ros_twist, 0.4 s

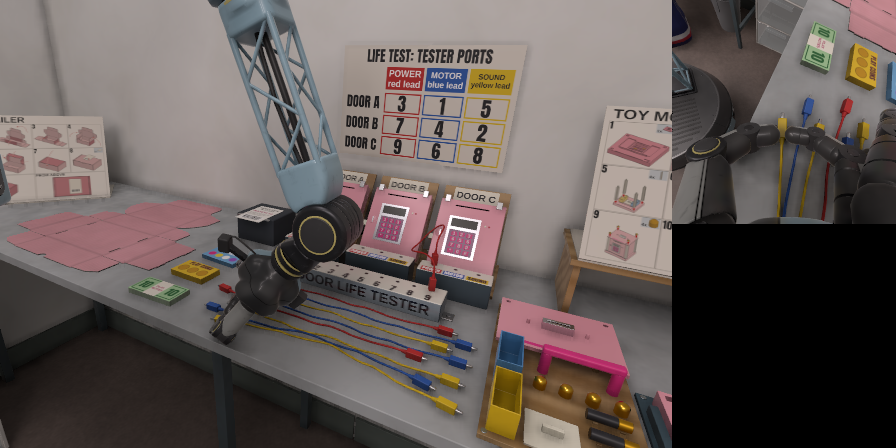R 358 408 13, -55 40 -74, 42 89 18, 5, tips 0 -17 157, 30 122 159, 0 11 160, -30 120 161. Base. Camera 375 -188 402, 27 90 -34, 96 -27 5

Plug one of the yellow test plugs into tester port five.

twist: {linear: {x: -0.003, y: -0.010, z: 0.055}, angular: {x: 0.00, y: 0.00, z: 0.00}}
gripper: {position: 0.000}
thumb: {thumb_x: 0.000, thumb_y: -0.008, thumb_z: 0.006}
index: {index_x: 0.000, index_y: -0.021, index_z: 0.016}
middle: {middle_x: 0.000, middle_y: 0.013, middle_z: 0.010}
ring: {ring_x: 0.000, ring_y: -0.029, ring_z: 0.022}
cmd_vel: {linear: {x: 0.000, y: 0.000}, angular: {z: 0.000}}
